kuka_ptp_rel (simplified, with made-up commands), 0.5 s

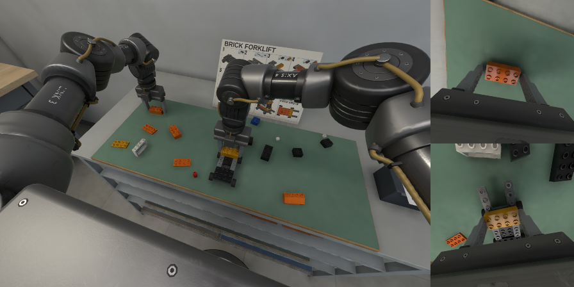R joints 99 -17 -110 73 -71 15 -1, 486 95 74, 0 0 -100, 3 -100 0, 62. L joints 93 33 -128 40 -67 28 -72, 634 500 37, 0 0 -100, 9 -100 0, 78. Torso joints 775. Base. Head 19 52. Camera 119 24 584, 59 20 -78, 33 -94 0

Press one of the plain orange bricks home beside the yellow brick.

R: PTP_REL {A1 0.71, A2 0.67, A3 0.79, A4 1.87, A5 -0.17, A6 -0.76, A7 0.69}
R: GRIP(77.4)
L: PTP_REL {A1 0.18, A2 0.22, A3 0.24, A4 0.55, A5 -0.33, A6 -0.31, A7 0.06}
L: GRIP(52.6)
